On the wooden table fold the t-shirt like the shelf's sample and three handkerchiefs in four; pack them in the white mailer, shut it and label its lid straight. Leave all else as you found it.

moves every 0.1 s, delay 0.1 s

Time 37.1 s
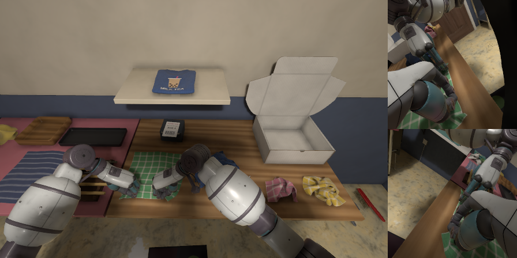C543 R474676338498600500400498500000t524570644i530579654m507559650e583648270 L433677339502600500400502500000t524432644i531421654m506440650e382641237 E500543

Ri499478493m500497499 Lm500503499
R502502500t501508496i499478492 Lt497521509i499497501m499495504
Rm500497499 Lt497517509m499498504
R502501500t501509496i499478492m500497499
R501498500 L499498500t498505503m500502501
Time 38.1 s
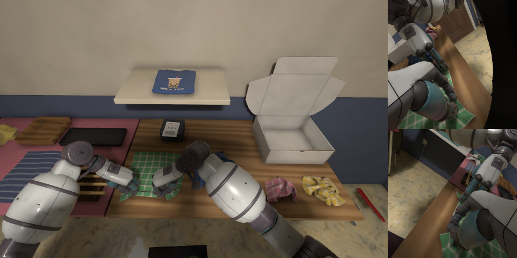C543 R474671339499600500400499500000t523570645i531578655m506556650e582647272 L433672340501600500400501500000t524436649i530421654m506442653e381640239 E500543

R501488503 L498488503t502479488i499522492m501509495
R502489503 L498489503t502483490m501504498
R502492502i500476491m501498499 L498491502t502484491
R501494501i500475491 L498494501
Rt502511494
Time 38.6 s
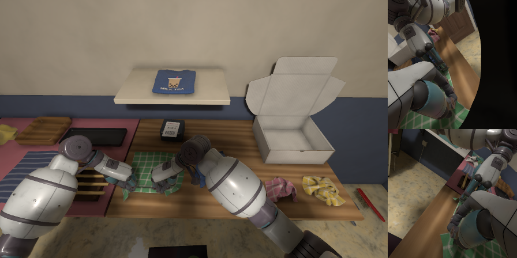C543 R474666340499600500400499500000t524570645i531578655m507556650e582646275 L433667341501600500400501500000t523432647i530420654m507449649e380639241 E500543

hold
Rm500497499 L499500500
hold
R501499499 L499499499
R500496497498500499500 L500496497498500501500
R499491495496500499500 L501491495496500501500
R497487492494500499500 L503486492494500501500
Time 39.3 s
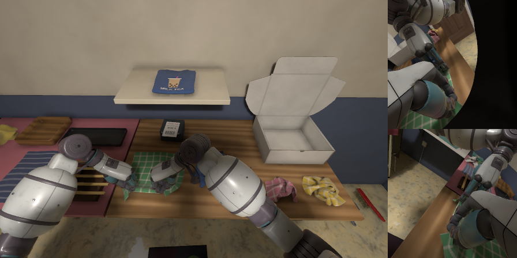C543 R474664339499600497400499500000t523570645i531578655m507556650e581645276 L434665340501600497400501500000t523432647i530421654m507449649e380639242 E500543

R496484490493500499500 L504483490493500501500e488489508
R496482488492499499500 L504482489492500501500e479481509
R497482488491499499500 L502482488491500500500e475477509
R498483488491500500500 L501483488491500499500e479480508
R499488492494500500500 L500488491493500499500t502484491m500499500e488488505
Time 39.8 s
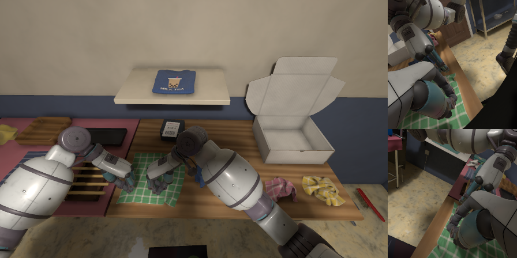C543 R472656333500599485400500499000t523570645i531577655m507555650e579644279 L435656334499599485400499500000t523432647i530421654m507449649e373632246 E500543

R500494497497500500500 Lt501490494i500516495m499495501
Lt500497497i500511497m499493502
Lt499504500i501506499m499492503
R500501500t501505496i499481493m500500499 Lt498511503i500501500m499490504
R500500501t500501498i499484495m500502500 L500500501t498514504i500498501m499490504
